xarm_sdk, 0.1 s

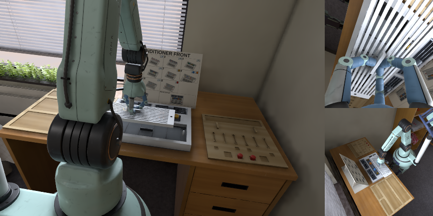R 332 -2 103, 1 1 -100, 100 1 1, 4, tips 0 -14 132, 7 5 131, -4 5 131. Base. Camera -325 -175 562, 84 7 -54, 13 -99 7
arm.set_servo_cartesian([331.7, -2.3, 102.7, 179.3, -0.6, 90.4])
arm.set_gripper_position(24)
arm.move_thumb(0.0, -14.5, 132.4)
arm.move_index(7.1, 5.3, 130.7)
arm.move_middle(-4.3, 5.2, 131.2)
base.move(0.0, 0.0, 0.0)

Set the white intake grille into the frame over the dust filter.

arm.set_servo_cartesian([320.9, -45.4, 95.1, 179.5, -0.1, 90.4])
arm.set_gripper_position(0)
arm.move_thumb(0.0, -2.2, 123.3)
arm.move_index(-5.3, -3.4, 118.4)
arm.move_middle(9.6, -5.9, 117.1)
base.move(0.1, 0.0, 0.0)
